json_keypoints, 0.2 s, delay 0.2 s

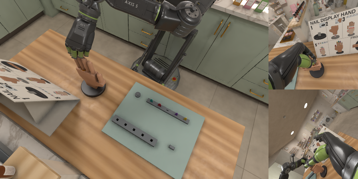R 522 -300 341, 32 93 17, 94 -33 5, 96, tips 15 -12 123, 21 106 124, 4 106 125, -13 107 122, -28 104 102. L 674 38 214, 17 -29 -94, -86 -51 0, 0, tips 14 -42 124, 17 -52 125, 7 -44 71, -10 -40 63, -21 -39 57. Base. Camera 806 459 643, -36 -33 -87, -69 72 1
{"right": {"points": [483.1, -412.1, 320.0, 467.2, -281.0, 337.9, 576.3, -319.8, 343.7], "thumb": [14.9, -12.0, 123.1], "index": [21.1, 105.6, 124.2], "middle": [3.9, 106.3, 125.3], "ring": [-12.6, 106.7, 121.6], "little": [-28.1, 104.4, 102.2]}, "left": {"points": [653.3, 73.5, 326.9, 665.6, 33.3, 214.1, 682.9, 43.4, 214.2], "thumb": [13.7, -41.9, 123.7], "index": [16.8, -51.8, 125.2], "middle": [6.6, -43.7, 70.9], "ring": [-9.6, -40.1, 62.9], "little": [-21.0, -39.4, 56.9]}, "base": [0.0, 0.0, 0.000]}

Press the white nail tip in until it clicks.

{"right": {"points": [483.0, -412.2, 320.0, 467.0, -281.1, 338.0, 576.1, -319.9, 343.7]}, "left": {"points": [653.8, 73.5, 323.9, 665.9, 33.2, 211.1, 683.5, 43.5, 211.1], "thumb": [19.6, -71.8, 109.2], "index": [22.7, -21.2, 108.6], "middle": [6.6, -43.7, 65.9], "ring": [-9.6, -40.1, 58.2], "little": [-20.7, -40.0, 53.7]}, "base": [0.1, -0.1, 0.000]}
